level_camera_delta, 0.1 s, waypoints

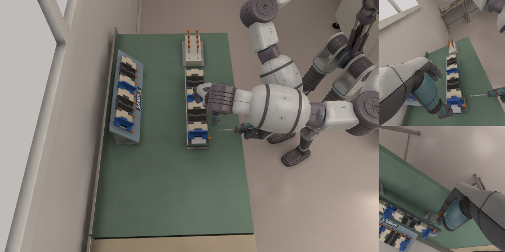R 227 1206 726, -100 4 -3, 4 100 0, 0, tips 22 43 153, 25 69 155, 9 56 78. L 80 1013 699, 0 100 0, 39 0 -92, 94, tips 21 0 153, 30 -115 155, 6 -115 155. Base. Camera 1282, 1 85 53, 100 -1 0

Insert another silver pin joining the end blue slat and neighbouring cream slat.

R486501500500500500500t504515495i503484494m500500500 L499500501500498500501t500500500i501499500m500499500 B500500500
